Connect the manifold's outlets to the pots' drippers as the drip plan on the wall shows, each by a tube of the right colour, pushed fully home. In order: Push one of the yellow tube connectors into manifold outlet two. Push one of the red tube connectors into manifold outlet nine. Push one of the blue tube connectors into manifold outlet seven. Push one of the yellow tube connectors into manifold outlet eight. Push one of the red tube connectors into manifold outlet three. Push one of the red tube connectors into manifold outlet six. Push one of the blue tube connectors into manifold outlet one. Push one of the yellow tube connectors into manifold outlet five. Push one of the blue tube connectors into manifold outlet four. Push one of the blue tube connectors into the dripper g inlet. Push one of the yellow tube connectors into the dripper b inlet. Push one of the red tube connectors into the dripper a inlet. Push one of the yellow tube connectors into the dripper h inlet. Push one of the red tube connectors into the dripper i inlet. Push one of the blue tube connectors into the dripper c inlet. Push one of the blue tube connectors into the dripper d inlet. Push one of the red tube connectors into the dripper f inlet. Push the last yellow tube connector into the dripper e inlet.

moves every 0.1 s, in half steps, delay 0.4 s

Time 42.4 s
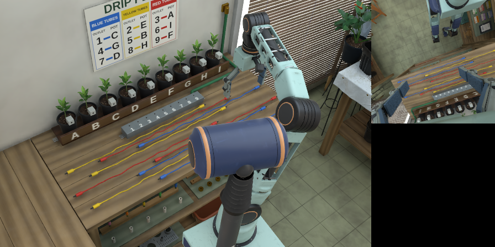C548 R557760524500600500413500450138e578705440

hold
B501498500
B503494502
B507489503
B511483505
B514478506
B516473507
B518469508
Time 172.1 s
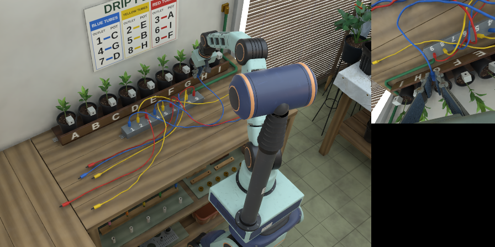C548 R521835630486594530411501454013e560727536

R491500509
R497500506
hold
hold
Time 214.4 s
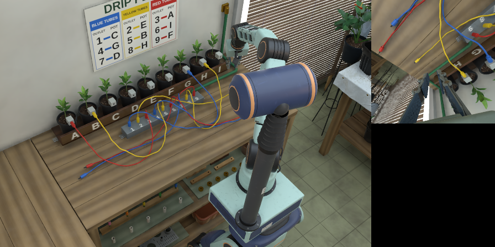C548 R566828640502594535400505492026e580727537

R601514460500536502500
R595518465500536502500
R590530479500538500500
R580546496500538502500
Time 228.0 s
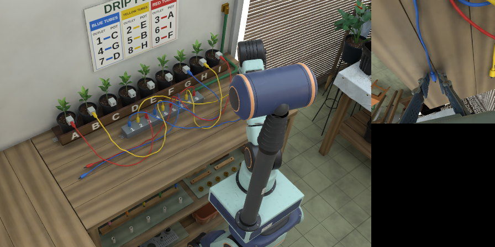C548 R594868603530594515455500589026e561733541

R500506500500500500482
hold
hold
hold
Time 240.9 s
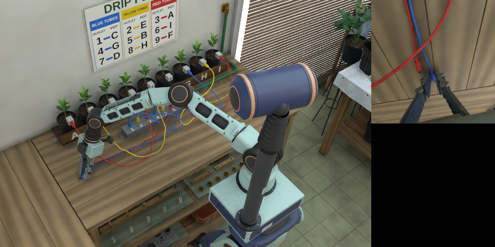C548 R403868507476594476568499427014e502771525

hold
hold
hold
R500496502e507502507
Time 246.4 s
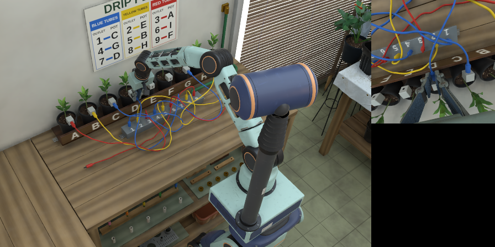C548 R452840595481595525417499444013e531738533

R500500500
R504500496
hold
hold
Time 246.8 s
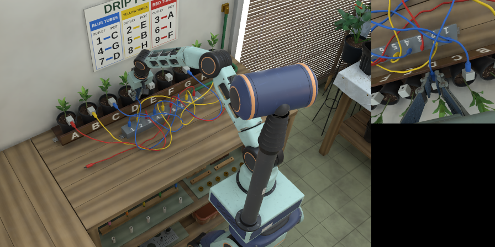C548 R451841596481595525418499443013e530738533

R504500496500500498513
hold
hold
R500498500
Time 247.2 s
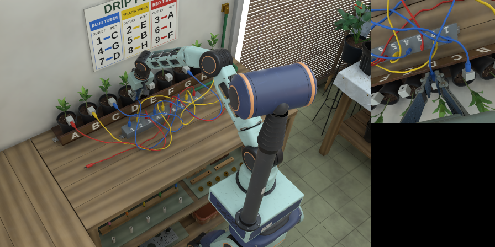C548 R451841596480594527418499443013e531737533

hold
R500492498
R502480496
R507458491500494500500
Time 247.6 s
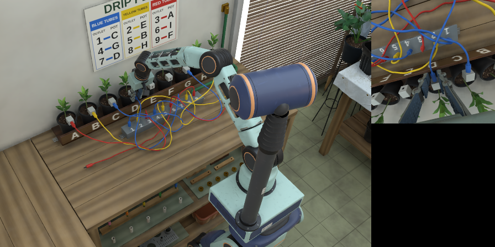C548 R452841595481594527418499443026e531737532

R508442483500488500500e533470493
R499438470500480500500e533468491
R488448455500472500500
R468470437500468500500
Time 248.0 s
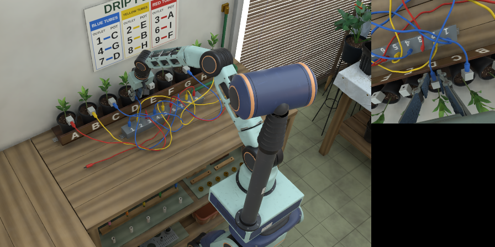C548 R452839595481594527418499443026e531736532

R452494422500468500500
R441506413498466500500
R441508413500466498500
R441510413500466500500
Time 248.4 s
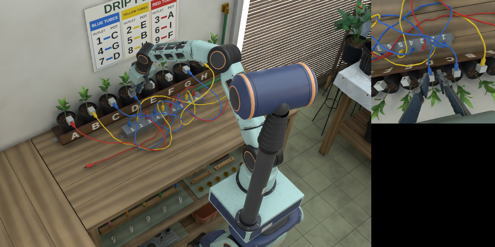C548 R451826587476594524429499430026e538728528

R439510410500466500500
R443510413500468500500
R443510413500468500500e474518499
R441510411498466500500e470524499
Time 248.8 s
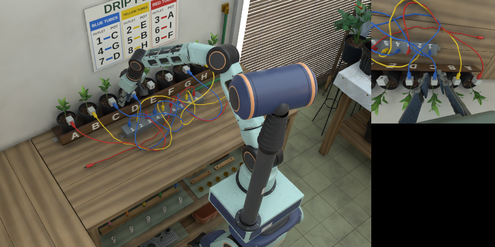C548 R440826571472594518446500416026e535728526

R441510415500466500500e465524495
R439510414500466502500
R441510413500468500500
R441510413500468500500
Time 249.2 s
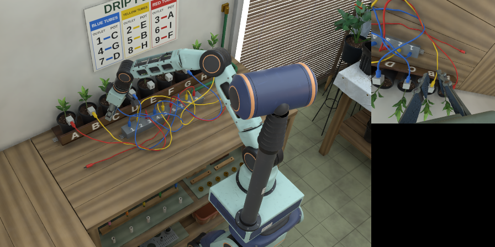C548 R426829549468594509472500404026e527732524

R446514417500466502500
R461532435500466502500
R478550458500466500500
R498572484500468500500
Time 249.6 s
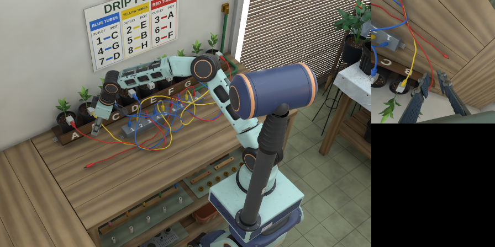C548 R413831531467595501497500400026e517738522

R512586499498468502500
R515586507498468502500
R509576507500470502500
R502556502500478500500
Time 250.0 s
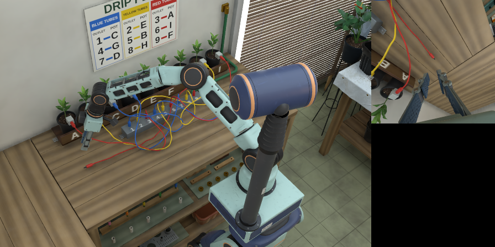C548 R405839518468595493522500402026e511747523

R502540500500486500500
R502522502500492500500
R502512502
hold
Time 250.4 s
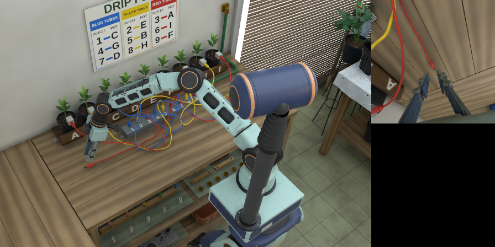C548 R408855519470594486542500409026e511756528

hold
hold
R500508500500498500500
R498518502500494500500
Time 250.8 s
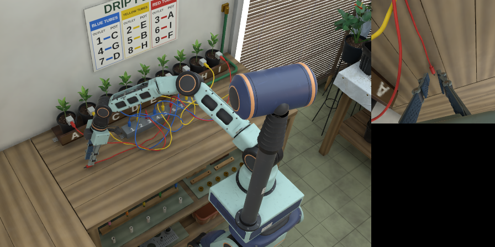C548 R408861519471594484548500412026e510761530

R498528502498494500500e499530510
R500532502498496500500
R500528502500496500500
R500520498
R500512498
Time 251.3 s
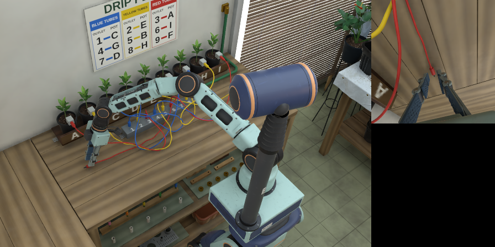C548 R408863520471594483550500413026e509763530

hold
hold
R500506500500500500490
R500506500500500500490
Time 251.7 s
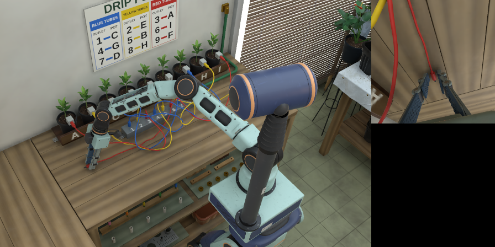C548 R408868520471594482552499415026e508768531

R500506500500500500490
R498506502500500500480
hold
hold
hold
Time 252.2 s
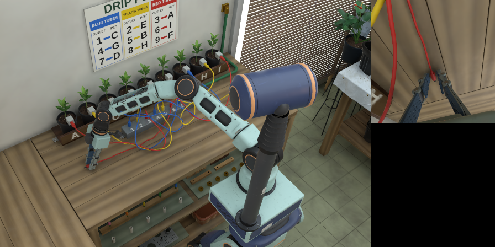C548 R408868519472594482552499415020e508768531

hold
hold
hold
R500496502
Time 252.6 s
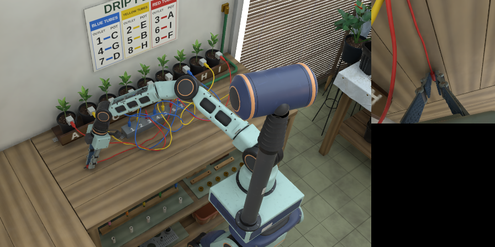C548 R408868520471594481553499415013e508768531

R500484500500502500500
R504460498500504500500
R514442497500508500500
R537446492500512500500
R565460488500514500500
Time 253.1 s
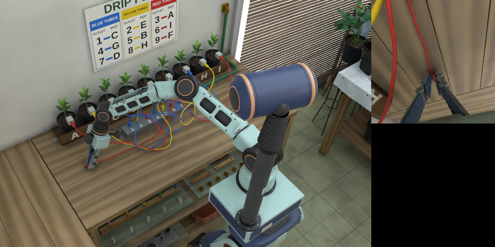C548 R408868520472594482552499415012e508768531

R591478485500514500500
R605494482498516498500
R610500479498516498500e562426496
R610502479500516498500
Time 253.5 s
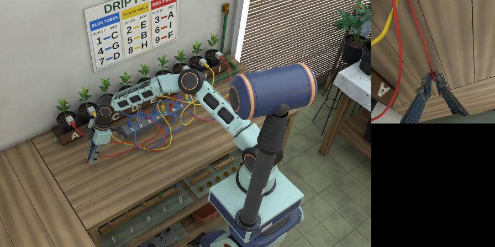C548 R411858519470594484547500412012e513757531

R613500481500516498500
R612500479498516496500
R610500479498516496500
R607502483500516498500
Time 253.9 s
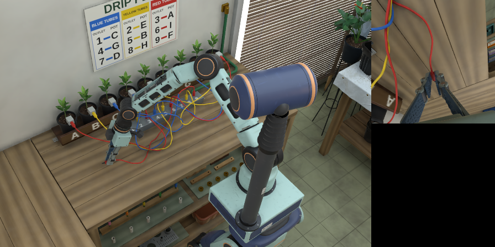C548 R432856515467594488536500407012e527739531

R605502490500516498500
R605500502500516498500
R599500526500516498500
R595500547498516498500
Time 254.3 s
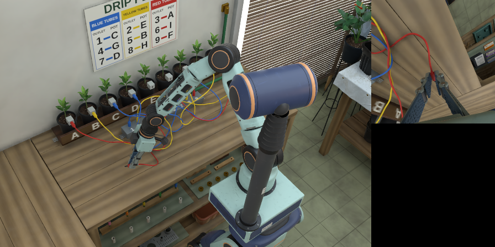C548 R457856511466594491524500403012e537723523

R592500559498516498500
R593500565500516498500
R589500566500516500500
R591500567500518500500
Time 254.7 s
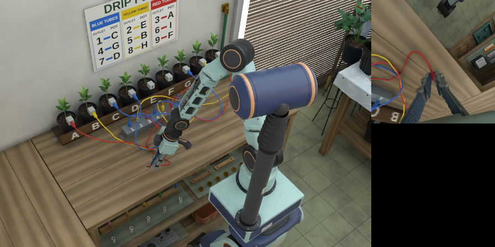C548 R482856513466594497510500401012e550713515

R593500567500518498500
R591498567500516498500
R589498566500516498500
R591498567502518500500
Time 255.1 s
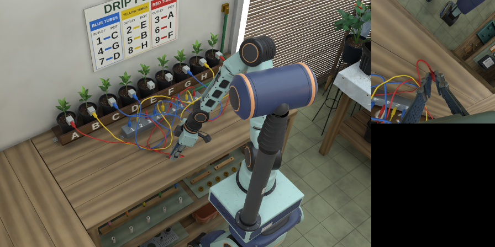C548 R501855527465594500498499400012e569712519

R591498567502518500500
R593498567500518500500e601526488
R591500565500516500500e595530485
R591498569500516500500e582528480
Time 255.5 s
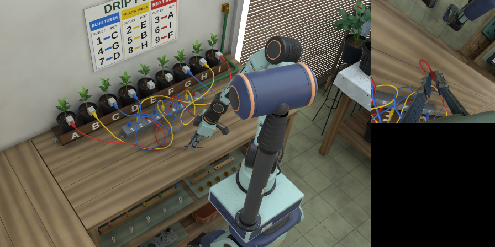C548 R519855539466594503487499401012e585714521

R579494571500518500500e565526482
R568490578502518498500e551524489
R545480588502518498500e528520501
R526472598500516498500e510516515
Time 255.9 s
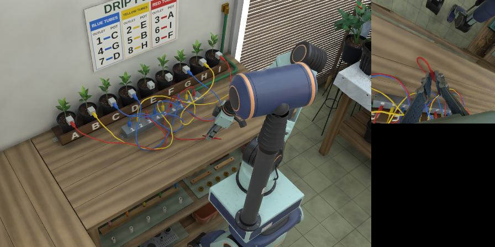C548 R541855555466594508474499404012e611721517

R508468600500516500500e494514525
R493466597502518500500e481510530
R465466578502518500500
R438464560502516500500
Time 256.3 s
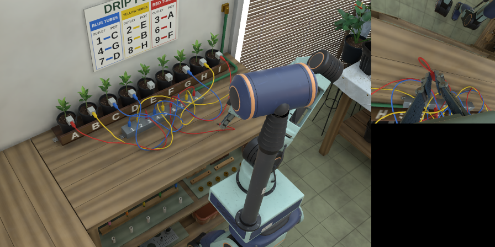C548 R553852570467594512463499407012e619725516

R416462548502516500500
R406462541502518500500
R401462540502518500500
R403464538502516500500
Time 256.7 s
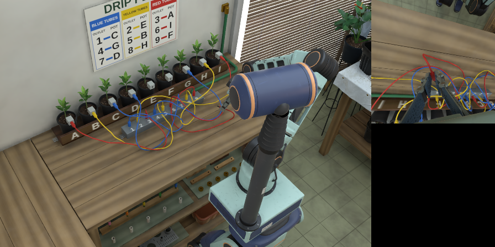C548 R549844591469594516450498413012e613727524

R403462538502516500500e428498525
R403462538502516500500
R405468537500518502500
R415478535500518502500
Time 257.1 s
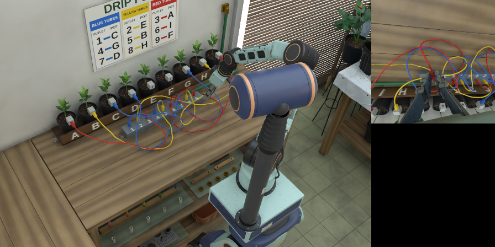C548 R529836601472594520440499420012e595724530

R435500531502516500500
R452522527502516500500
R472542523502516502500
R484552520502516502500
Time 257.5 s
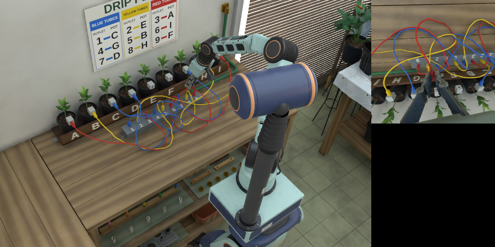C548 R511829608474594522431499428012e583725535

R486546519502512500500
R486532519502508500500
R488516519
R491506515500502500500
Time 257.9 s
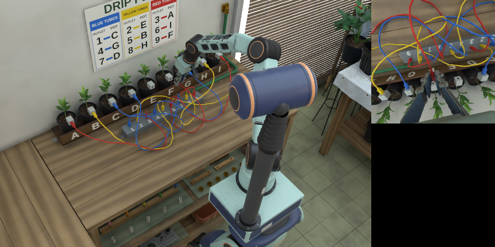C548 R499834614478594526422499438012e570731541

R493500509
R496500504
hold
hold
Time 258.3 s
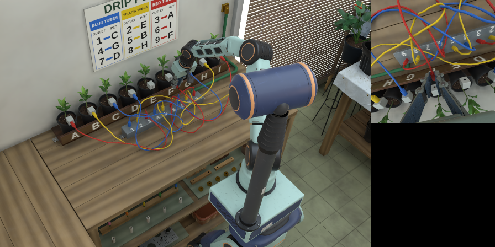C548 R497840619479594528418499442012e566735543

hold
R498500504
R499500508
R499502510498502498500
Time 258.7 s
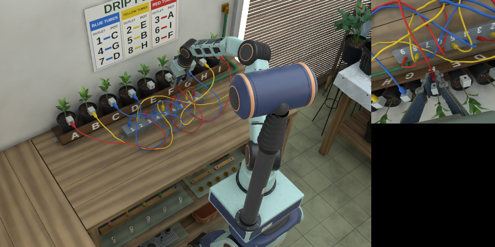C548 R496840620479594528418499442012e565735544

R499500514498502496500
R496500519
R492500519
R488500519500500500500
